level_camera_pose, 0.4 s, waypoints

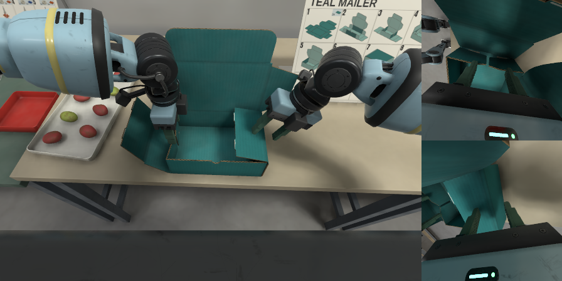R 144 424 300, -39 92 2, 92 39 -4, 54. L -99 430 315, 0 100 2, 3 -2 100, 62. Base. Camera 1295, 0 84 54, 100 0 0
R536606325461592502592539496054 L475607329500600502503498600062 B500500500

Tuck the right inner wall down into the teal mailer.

R531614325486599501599514496054 L475610328500600499503501600061
